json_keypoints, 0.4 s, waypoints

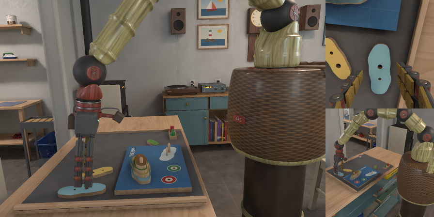R 771 53 67, 13 -3 -99, 21 98 0, 66. Base. Camera 789 678 368, -37 -91 -21, -92 38 -3
{"arm": {"points": [755.3, 56.3, 185.4, 762.3, 10.7, 66.6, 780.3, 94.3, 66.4]}, "base": [0.0, 0.0, 0.000]}

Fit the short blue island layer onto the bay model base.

{"arm": {"points": [758.1, 54.9, 152.5, 765.3, 9.4, 33.7, 783.3, 93.0, 33.6]}}
